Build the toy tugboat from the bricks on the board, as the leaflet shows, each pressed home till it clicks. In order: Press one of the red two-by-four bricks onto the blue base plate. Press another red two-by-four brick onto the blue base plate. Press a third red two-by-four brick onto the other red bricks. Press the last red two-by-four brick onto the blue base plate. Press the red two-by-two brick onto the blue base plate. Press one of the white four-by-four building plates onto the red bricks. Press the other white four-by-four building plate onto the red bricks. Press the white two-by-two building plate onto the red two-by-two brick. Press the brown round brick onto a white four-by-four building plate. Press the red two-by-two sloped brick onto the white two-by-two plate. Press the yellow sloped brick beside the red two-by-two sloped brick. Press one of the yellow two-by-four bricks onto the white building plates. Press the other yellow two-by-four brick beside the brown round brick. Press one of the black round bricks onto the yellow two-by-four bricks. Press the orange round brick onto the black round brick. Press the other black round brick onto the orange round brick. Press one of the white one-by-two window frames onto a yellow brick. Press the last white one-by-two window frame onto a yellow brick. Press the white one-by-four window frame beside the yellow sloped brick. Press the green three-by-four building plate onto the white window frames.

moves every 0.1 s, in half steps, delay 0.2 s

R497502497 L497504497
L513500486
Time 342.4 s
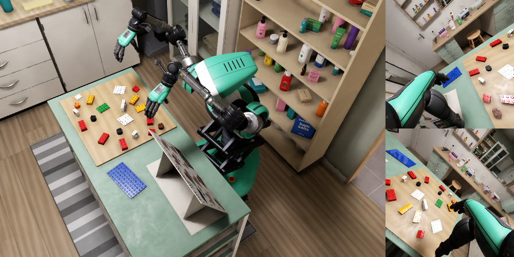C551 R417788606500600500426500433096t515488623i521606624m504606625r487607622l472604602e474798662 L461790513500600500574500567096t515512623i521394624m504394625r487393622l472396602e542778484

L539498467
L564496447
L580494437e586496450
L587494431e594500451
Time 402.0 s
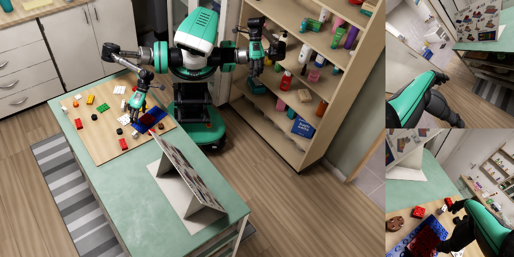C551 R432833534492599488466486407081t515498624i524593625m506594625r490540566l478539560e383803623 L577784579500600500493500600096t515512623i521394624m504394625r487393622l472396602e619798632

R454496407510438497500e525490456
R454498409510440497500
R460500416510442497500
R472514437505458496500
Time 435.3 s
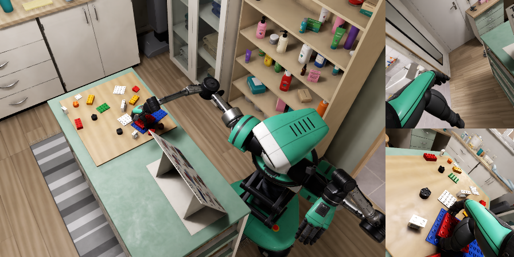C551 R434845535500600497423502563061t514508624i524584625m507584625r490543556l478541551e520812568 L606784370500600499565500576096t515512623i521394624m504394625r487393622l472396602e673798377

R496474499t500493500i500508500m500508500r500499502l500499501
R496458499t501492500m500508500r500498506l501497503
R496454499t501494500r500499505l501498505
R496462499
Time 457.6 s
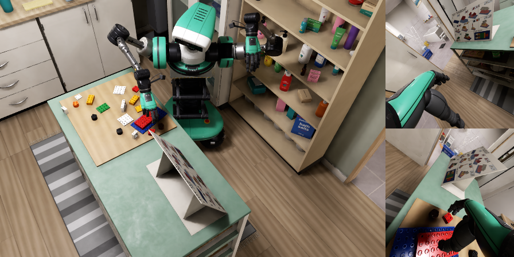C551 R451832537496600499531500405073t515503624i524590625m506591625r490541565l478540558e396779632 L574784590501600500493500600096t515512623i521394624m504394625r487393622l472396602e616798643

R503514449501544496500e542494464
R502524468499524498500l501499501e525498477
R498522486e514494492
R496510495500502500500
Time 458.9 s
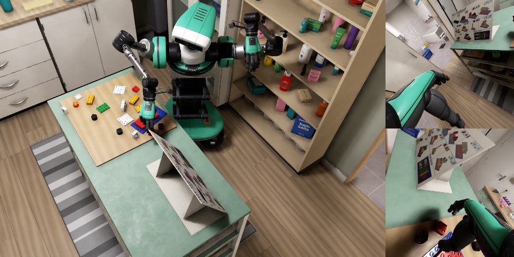C551 R451836525500600500490500400070t515504624i524589625m506590625r490541566l479539560e404781619 L574784590500600500493500600096t515512623i521394624m504394625r487393622l472396602e616797643

R499538496t500505500i500495500m500495500e495512491
R499534496t500505500i500495500m500495500e496512493
R499522496t500504500i500495500m500495500e501502498
Rt500504500i500495500m500495500
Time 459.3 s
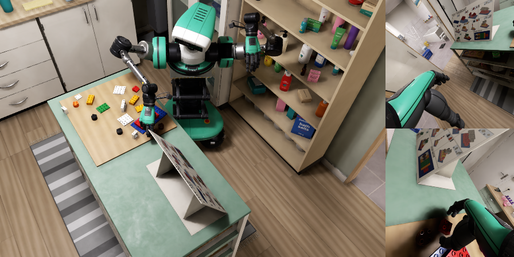C551 R451844524500600500490500400055t515511624i524581625m506583625r490541566l479539560e400788616 L574784590500600500493500600096t515512623i521394624m504394625r487393622l472396602e616797643

Rt500504500i500495500m500495500
Rt500504500i500496500m500495500
Rt500504500i500496500m500496500
Rt500504500i500496500m500496500
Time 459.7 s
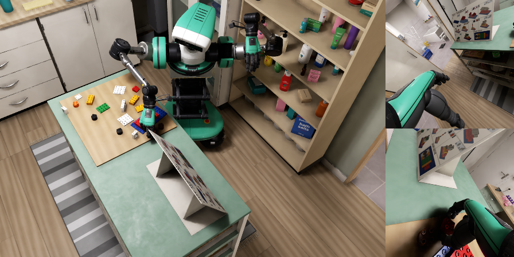C551 R451847524500600500490500400045t515516624i524575625m506577625r490541566l479539560e399790615 L574784590500600500493500600096t515512623i521394624m504394625r487393622l472396602e616798643

Rt500504500i500496500m500496500
Rt500504500i500496500m500496500
Rt500504500i500496500m500496500
Rt500504500i500496500m500496500
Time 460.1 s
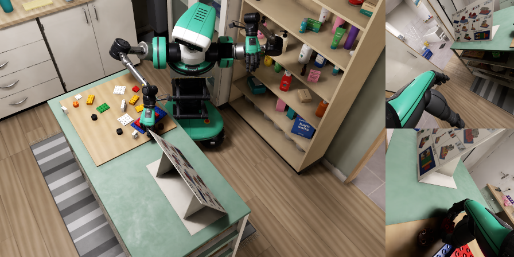C551 R451847524500600500490500400035t515521624i524570625m506571625r490541566l479539560e399790615 L574784590500600500493500600096t515512623i521394624m504394625r487393622l472396602e616798643

Rt500499500i500498500m500496500
Rt500501500i500499500m501500500
Rt501514497i499495498m500496498r500500499l500501498
Rt502527492i498489497m499491496r500500497l501500497
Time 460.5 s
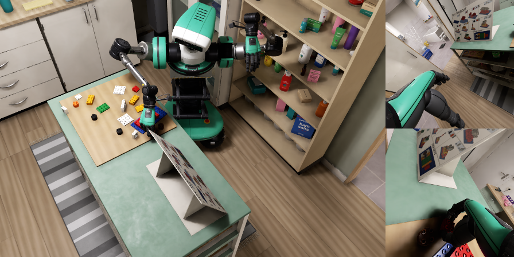C551 R451847524500600500490500400030t515522624i524567625m506567625r490541566l479539560e399790615 L574784590500600500493500600096t515512623i521394624m504394625r487393622l472396602e616798643

Rt503533488i498485495m499486494l501500497
Rt503530489r500500497l501500497
R499492496t503530489i498483495m500484494r500500497
R499474498l500500498
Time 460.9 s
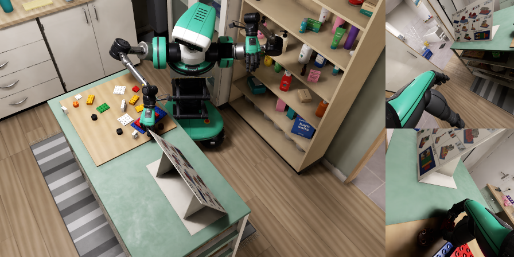C551 R451847524500600500490500400026t515526624i523567625m506567625r490540563l479539557e399790615 L574784590500600500493500600096t515512623i521394624m504394625r487393622l472396602e616798643

R499456498r500500497l500500498
R498442499
R497446497r500501497l500501498
R499458496
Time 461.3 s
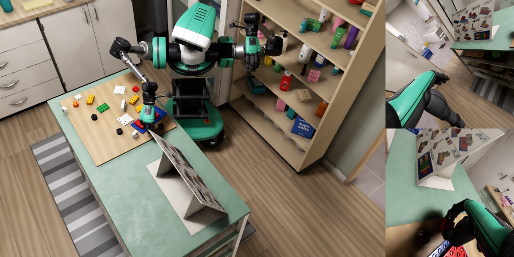C551 R451839524500600500490500400026t515526624i523566625m507567625r490540560l479539554e400789616 L574784590500600500493500600096t515512623i521394624m504394625r487393622l472396602e616798643

R499478496
R499492496r500501498l500501499
hold
hold
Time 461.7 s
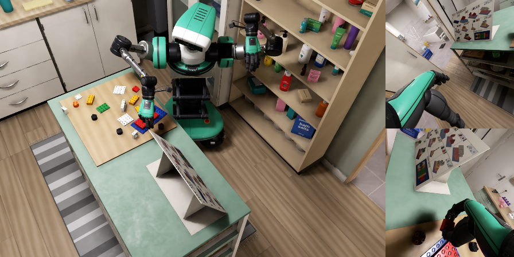C551 R451831524500600500490500400026t515526624i523566625m507567625r490541558l479540553e401786617 L574784590500600500493500600096t515512623i521394624m504394625r487393622l472396602e616798643

Rm498485494r499501499l500501499
hold
hold
R499506496
hold
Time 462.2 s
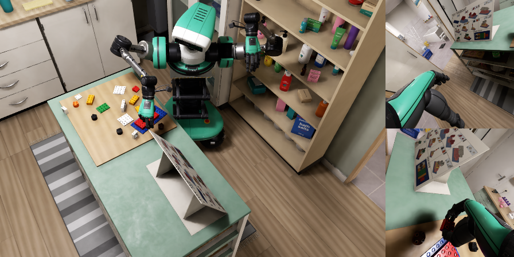C551 R451831524500600500490500400026t515526624i523566625m506567625r490542556l478542551e401786617 L574784590500600500493500600096t515512623i521394624m504394625r487393622l472396602e616798643

hold
hold
B497498500
B488491501
B476482501
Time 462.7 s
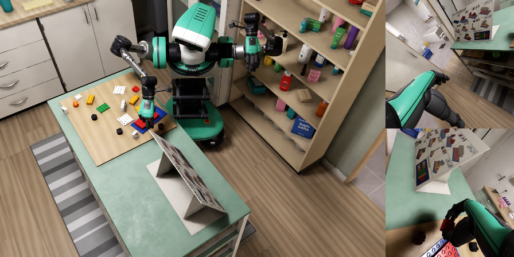C551 R451831524500600500490500400026t515526624i523566625m506567625r490543556l478542551e401786617 L574784590500600500493500600096t515512623i521394624m504394625r487393622l472396602e616798643

B467475502
B463472502
B464473502
B469478502
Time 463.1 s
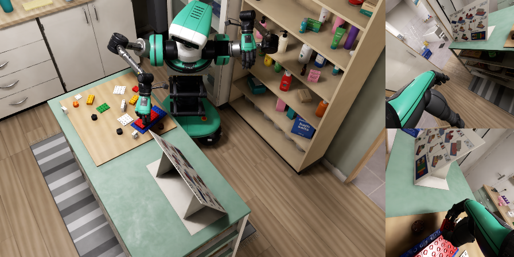C551 R444831532500600500491500400026t515526624i523566625m506567625r490543556l478542551e394786625 L567784599500600500493500600096t515512623i521394624m504394625r487393622l472396602e609798652

B479485501
hold
hold
hold
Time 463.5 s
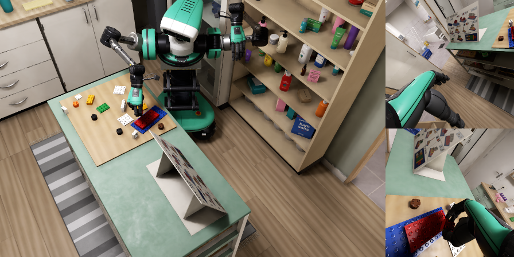C551 R434831545501600499491500400026t515526624i523566625m506567625r490543556l478542551e384786637 L556784612501600499492501600096t515512623i521394624m504394625r487393622l472396602e599798665

hold
hold
hold
hold
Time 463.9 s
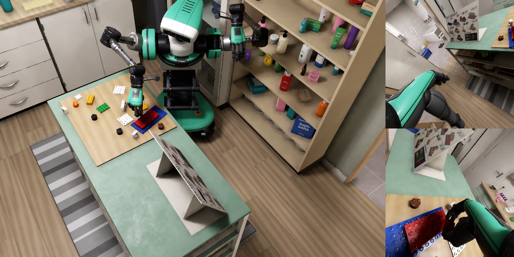C551 R434831544500600500491500400026t515526624i523566625m506567625r490543556l478542551e383786637 L557785611500600500492500600096t515512623i521394624m504394625r487393622l472396602e598798665

hold
hold
hold
R516504512500476500500 L496502499
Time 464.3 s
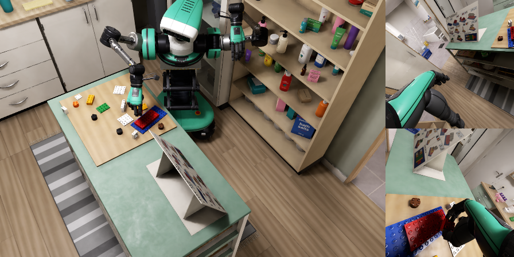C551 R434831544500600500491500400026t515526624i523566625m506567625r490543556l478542551e383786637 L557784612500600500492500600096t515512623i521394624m504394625r487393622l472396602e598798665

R535504528500452500500
R545504535500440500500
R550502538502436499500
R552502540502434499500
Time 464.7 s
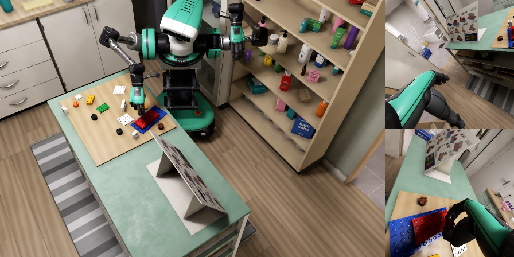C551 R438831548500600500508500400026t515526624i523566625m505567625r490543556l478542551e381788638 L556785612501600500492500600096t515512623i521394624m504394625r487393622l472396602e598798665

R552502540502432499500
R548508539502432499500
R542514532502438499500
R529526521502460499500
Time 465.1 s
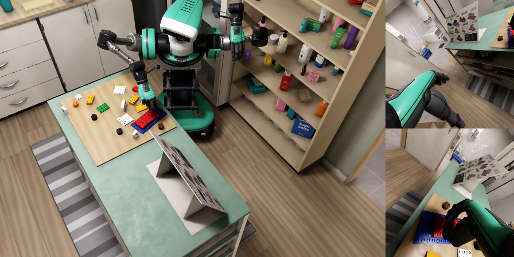C551 R449831557499600500554500416026t515526624i523566625m505567625r490543556l478542551e377793638 L556784612500600500492500600096t515512623i521394624m504394625r487393622l472396602e598798665

R515534510
R505524503
R499510498501500498500
hold
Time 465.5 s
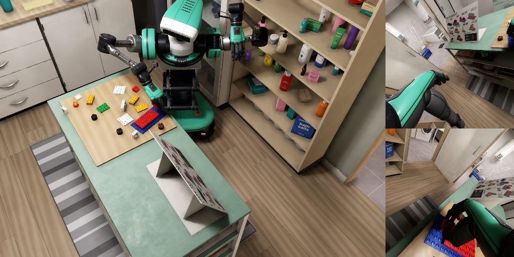C551 R456835562499600500577501436026t515526624i523566625m505567625r490543556l478542551e377796635 L556785612500600500492500600096t515512623i521394624m504394625r487393622l472396602e598798665

hold
Rt502530489
hold
hold
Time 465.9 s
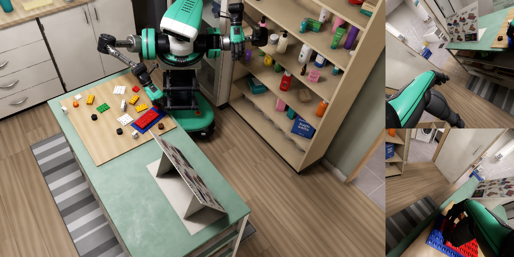C551 R456836563500600500577500436026t515526624i523566625m505567625r490543556l478542551e377797635 L556784612500600500492500600096t515512623i521394624m504394625r487393622l472396602e598798665

R493520496499502498500
R488536493499504496500
R490536492
R494528493
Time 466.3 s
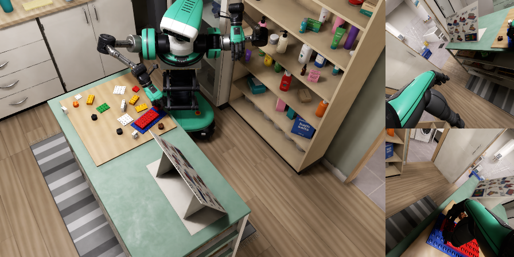C551 R456837562500600500576500435026t514526624i523566625m505567625r490543556l478542551e376797636 L556784612500600500492500600096t515512623i521394624m504394625r487393622l472396602e598798665

R496522495
R499516496
R499510496
hold
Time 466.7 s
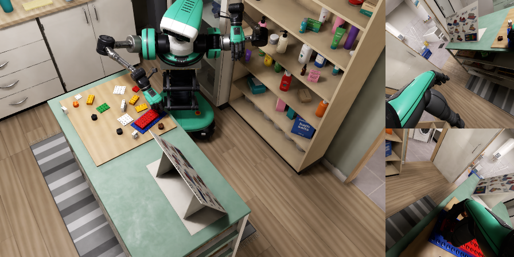C551 R455844562502600500576499435026t514526624i523566625m505567625r490543556l478542551e375800636 L556784612500600500492500600096t515512623i521394624m504394625r487393622l472396602e598798665

hold
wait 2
R498506492500502500500
R499506490500504500500
hold
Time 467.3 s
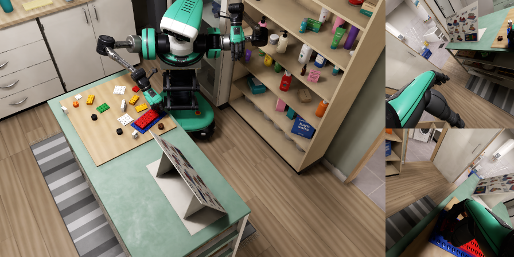C551 R455844562502600500576498434026t514526624i523566625m505567625r490543556l478542551e375800636 L556784612500600500492500600096t515512623i521394624m504394625r487393622l472396602e598798665

R499506498
R496506499
R495508497
R496512495
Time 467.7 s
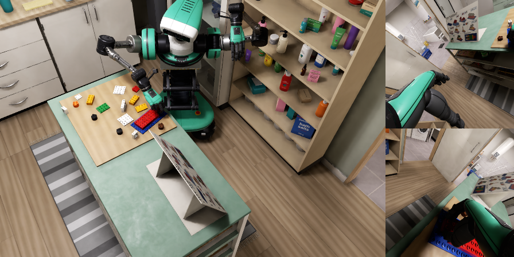C551 R455844561502600499574498433026t514526624i523566625m505567625r490543556l478542551e375799636 L556784612500600500492500600096t515512623i521394624m504394625r487393622l472396602e598798665

R498518494
R498524494
R498528494
R496524495 L498502492
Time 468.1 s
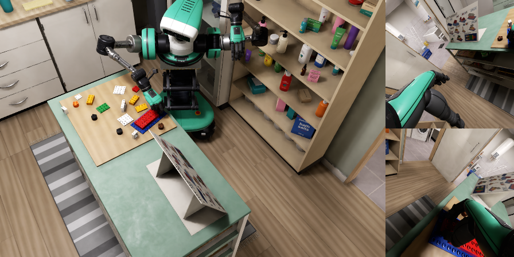C551 R455845561502600499574498433025t514526624i523566625m505567625r490543556l478542551e375800636 L556784612500600500492501600096t515512623i521394624m504394625r487393622l472396602e598798665

hold
hold
hold
hold
R496512495t501516496i499492498m500493498
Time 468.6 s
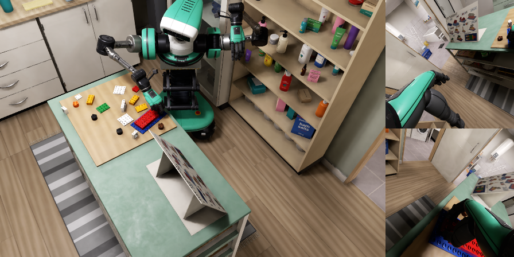C551 R455845561502600499574498433025t514525624i523565625m505566624r490543556l478542551e375800635 L556784612500600500492500600096t515512623i521394624m504394625r487393622l472396602e598798665

R496502495t499500500i500499500m500499500
R499502496t500499500i500501500m500501500
R497502497t500499500i500502500m500502500
R497500497t500499500i500502500m500502500
R499494496t500498500i500503500m500503500
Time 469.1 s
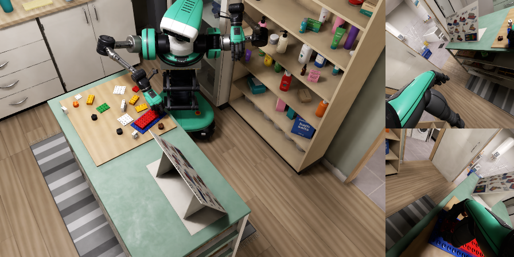C551 R455845561501600500574499433029t514523624i523566625m506567625r490543556l478542551e375800635 L557785612500600500492500600096t515512623i521394624m504394625r487393622l472396602e598798665

R499474496t500495500i500506500m500506500r500500503l501498502
R499456496t501496500r500499504l501498503
R499454498t501498500r500498507l501498506
R499462498m501501500
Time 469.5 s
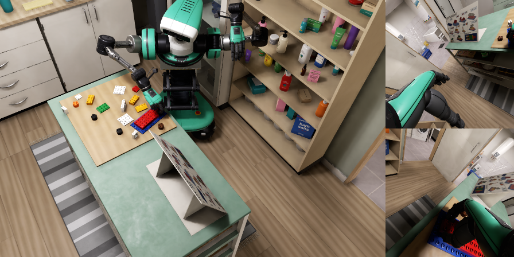C551 R455842561502600499574498433035t514521624i523570625m506571625r490542556l478541551e375799636 L556784612501600500492500600096t515512623i521394624m504394625r487393622l472396602e598798665

R499480496i501501500r500500504l500499503
Rr500500502l500500502
Rr500500502l500500502
hold
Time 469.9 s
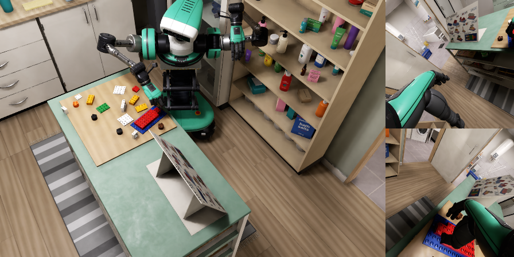C551 R455834561502600499574498433041t515519624i523574625m506575625r490541563l479539557e376796636 L556784612500600500492500600096t515512623i521394624m504394625r487393622l472396602e598798665

hold
Rt500497501i499505501m499496498r500500501
Rt500488502i497515502m498483488
Rt500477501i494521501m499471468
Rt501476498i493524497m500475459
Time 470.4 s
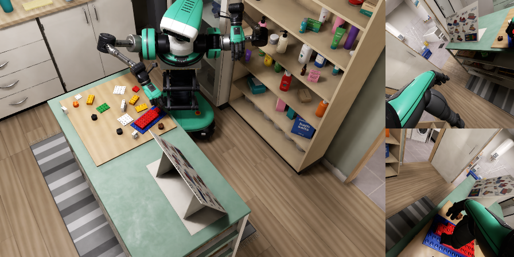C551 R455834561502600499574498433043t515517625i524578626m506572624r490541566l478539559e376796636 L556784612500600500492500600096t515512623i521394624m504394625r487393622l472396602e598798665

Rt501481497i494516496m501487465
R497502497m501497485
Rt500495499m501499494
Rm500500496
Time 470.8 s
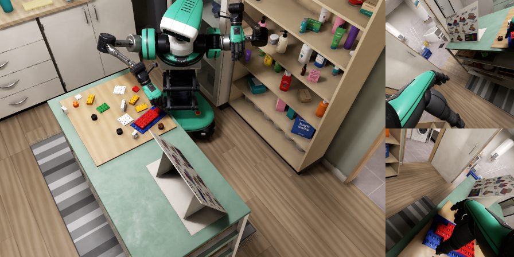C551 R455834561502600499574499433068t515490624i516604624m506544579r490541566l478539559e376796636 L556784612500600500492500600096t515512623i521394624m504394625r487393622l472396602e598798665

hold
Rt500501500i500498501
R483504490500516500500t500506502i500488502
R460502482502542499500t500511501i500483498e499478519
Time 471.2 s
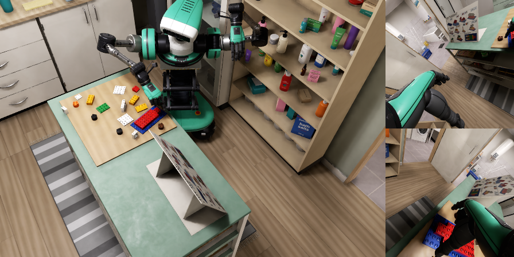C551 R455834561502600499574498433071t515488623i515605624m506543575r490541566l478539559e376796636 L556784612500600500492500600096t515512623i521394624m504394625r487393622l472396602e598798665

R442500479502560499500t500514501
R433500477501568502500t500511498i500495497
R433498475501570502500t500509493i500498496
R433498475501572502500t500508500i500490497m500500499r500500499
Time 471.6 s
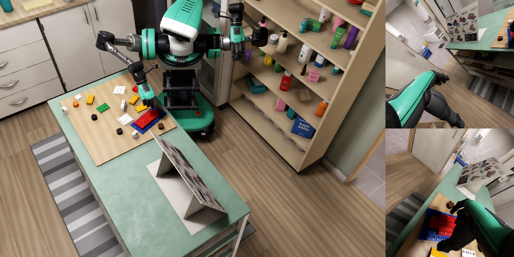C551 R446833558502600500549499413050t515501625i515588622m506543574r490541566l478539559e374795640 L556784612500600500492500600096t515512623i521394624m504394625r487393622l472396602e598798665

R433500475501572502500t500497501i500499498m501500500r500499500
R432500473501572502500t500500498
R432500473501572502500r500500501e532464497
R433500475501570502500t497502496
